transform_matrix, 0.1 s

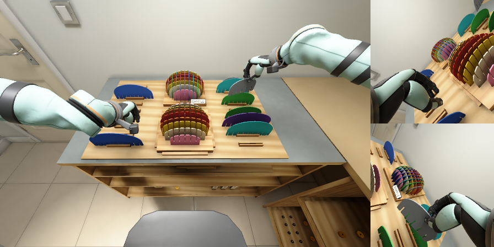R 603 -248 1064, 10 6 -99, 91 40 12, 0, tips 15 36 102, 19 46 103, 5 44 102. L 426 171 1014, 11 -1 -99, -99 4 -11, 9, tips 13 -24 104, 19 -46 104, 4 -45 101. Base. Head 0 45. Camera 136 0 1370, 62 0 -78, 0 -100 0
right matrix: -0.400 0.911 0.102 0.603 0.917 0.396 0.056 -0.248 0.010 0.116 -0.993 1.064; gripper: 0.000; thumb: 0.015 0.036 0.102; index: 0.019 0.046 0.103; middle: 0.005 0.044 0.102
left matrix: -0.044 -0.993 0.109 0.426 -0.999 0.043 -0.013 0.171 0.008 -0.109 -0.994 1.014; gripper: 0.009; thumb: 0.013 -0.024 0.104; index: 0.019 -0.046 0.104; middle: 0.004 -0.045 0.101
base: 0.000 0.000 0.000
head: 0.001 0.777

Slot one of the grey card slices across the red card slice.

right matrix: -0.613 0.786 0.079 0.589 0.790 0.607 0.088 -0.222 0.021 0.117 -0.993 1.065; thumb: 0.015 0.047 0.096; index: 0.017 0.038 0.099; middle: 0.004 0.039 0.098
left matrix: -0.013 -0.993 0.116 0.421 -1.000 0.013 -0.001 0.232 0.000 -0.116 -0.993 1.008; gripper: 0.008; thumb: 0.013 -0.025 0.105; middle: 0.004 -0.046 0.101
head: -0.001 0.776
